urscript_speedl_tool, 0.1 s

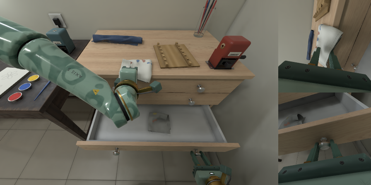R 288 592 93, 2 53 85, 100 -1 -1, 34. L -23 273 322, 8 34 94, -4 94 -34, 28. Base. Head 0 50. Camera 1107, 0 77 64, 100 0 0

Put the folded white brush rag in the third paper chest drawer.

speedl(in_tool([0.000, 0.000, 0.000, 0.00, 0.00, 0.00]), a=5) # right
rq_move(199) # right
speedl(in_tool([0.000, 0.000, 0.000, 0.00, 0.00, 0.00]), a=5) # left
rq_move(205) # left
set_base([0.000, 0.000, 0.00])
set_head([0.00, 0.00])
